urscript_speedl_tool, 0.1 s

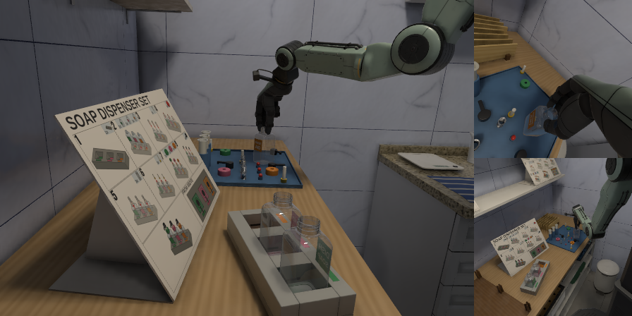R 104 215 1103, 0 100 0, -23 0 97, 25, tips 19 34 148, 31 79 150, 8 79 150, -14 48 76. Base. Camera 341, 1 28 96, 100 -4 0

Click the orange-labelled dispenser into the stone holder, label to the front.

speedl(in_tool([0.000, 0.001, -0.010, 0.00, 0.00, 0.00]), a=5)
rq_move(233)
set_thumb([0.000, 0.000, 0.000])
set_index([0.000, 0.000, 0.000])
set_middle([0.000, 0.000, 0.000])
set_ring([0.000, 0.000, 0.000])
set_base([0.000, 0.000, 0.00])
